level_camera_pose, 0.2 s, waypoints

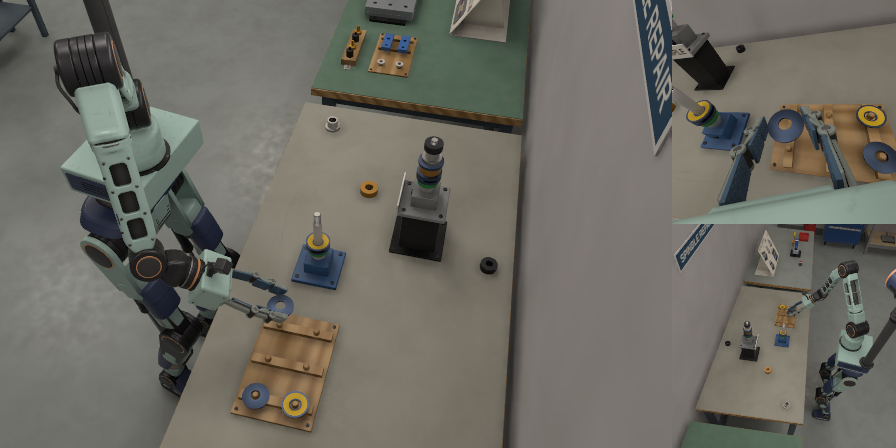R -123 1067 675, 80 60 4, 7 -1 -100, 55. Base. Camera 2061, 0 77 64, 100 0 0
R469767419580560504507499400055 B500500500

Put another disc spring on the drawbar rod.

R474758429579560515520498402045
